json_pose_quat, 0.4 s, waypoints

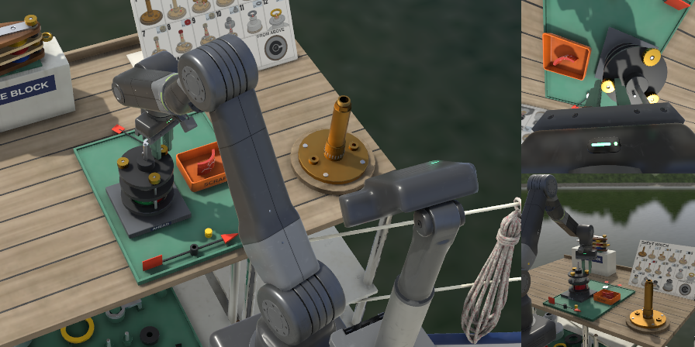R 594 42 161, 0 0 -100, -40 92 0, 23. Base. Camera -601 515 1580, 56 -34 -76, -46 -89 6
{"arm": {"position": [0.594, 0.042, 0.161], "rotation": [0.001, -0.205, 0.979, 0.001], "gripper": 0.023}, "base": [0.000, 0.000, 0.000]}

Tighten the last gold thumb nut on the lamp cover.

{"arm": {"position": [0.594, 0.042, 0.162], "rotation": [0.000, -0.267, 0.964, 0.000], "gripper": 0.038}}
